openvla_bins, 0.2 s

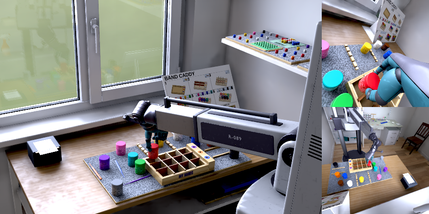R -29 161 1773, -3 91 41, 50 -34 79, 18, tips 16 19 122, 15 72 123, 7 32 70, -8 29 64, -17 31 57. Base. Camera 1000, 3 -91 -41

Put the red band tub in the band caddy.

127 142 134 128 128 128 7 128 128 128 128 128 128 128 128 128 128 128 128 128 128 128 128 128 128
